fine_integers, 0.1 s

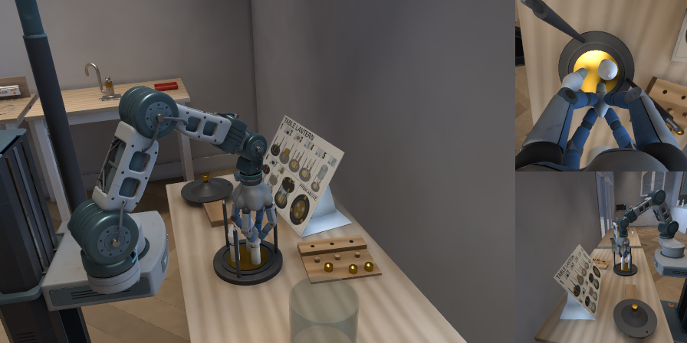R 420 29 121, 0 -1 -100, 87 -49 0, 21, tips 0 -20 157, 20 0 157, 0 20 157, -20 0 157. Base. Camera 307 -974 785, 12 90 -43, 99 -15 -5
41975,2867,12089,27063,15858,-56,2127,0,-2021,15745,2000,0,15688,0,2006,15747,-2022,0,15737,0,0,0

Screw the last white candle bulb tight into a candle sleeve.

41978,2870,12096,30371,8205,-34,666,0,-712,15122,245,0,14775,0,276,14840,-173,0,14802,-6,1,1
